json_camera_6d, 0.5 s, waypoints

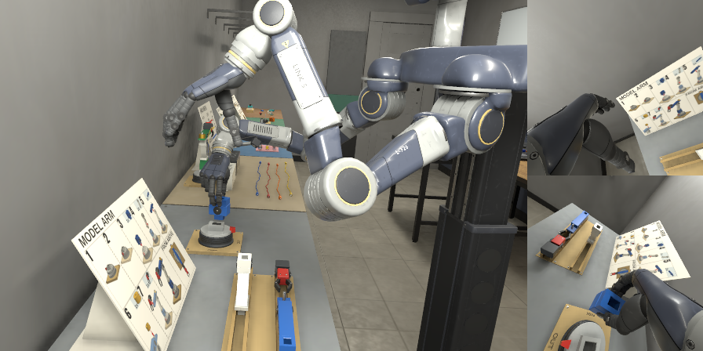R -134 74 1278, -4 97 25, -23 24 -94, 30, tips 16 23 124, 24 68 125, 7 68 125, -10 43 56, -22 42 51. L -105 -65 757, -5 97 25, 99 3 11, 96, tips 15 12 123, 21 -106 124, 4 -106 125, -13 -107 122, -28 -104 102. Base. Camera 1378, 5 -97 -25
{"right": {"position": [-0.134, 0.074, 1.278], "rotation": [0.973, 0.099, -0.209, -0.227, 0.237, -0.945], "gripper": 0.030, "thumb": [0.016, 0.023, 0.124], "index": [0.024, 0.068, 0.125], "middle": [0.007, 0.068, 0.125], "ring": [-0.010, 0.043, 0.056], "little": [-0.022, 0.042, 0.051]}, "left": {"position": [-0.105, -0.065, 0.757], "rotation": [-0.099, -0.256, 0.962, 0.994, 0.025, 0.109], "gripper": 0.096, "thumb": [0.015, 0.012, 0.123], "index": [0.021, -0.106, 0.124], "middle": [0.004, -0.106, 0.125], "ring": [-0.013, -0.107, 0.122], "little": [-0.028, -0.104, 0.102]}, "base": [0.000, 0.000, 0.000]}

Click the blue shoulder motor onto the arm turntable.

{"right": {"position": [-0.150, 0.088, 1.354], "rotation": [0.999, 0.049, 0.002, -0.010, 0.260, -0.966], "gripper": 0.015, "thumb": [0.019, 0.051, 0.115], "index": [0.022, 0.054, 0.121], "middle": [0.006, 0.054, 0.120], "ring": [-0.011, 0.043, 0.055], "little": [-0.022, 0.042, 0.051]}, "left": {"position": [-0.105, -0.065, 0.757], "rotation": [-0.099, -0.258, 0.961, 0.994, 0.025, 0.109], "gripper": 0.096, "thumb": [0.015, 0.012, 0.123], "index": [0.021, -0.106, 0.124], "middle": [0.004, -0.106, 0.125], "ring": [-0.013, -0.107, 0.122], "little": [-0.028, -0.104, 0.102]}, "base": [0.000, 0.000, 0.000]}
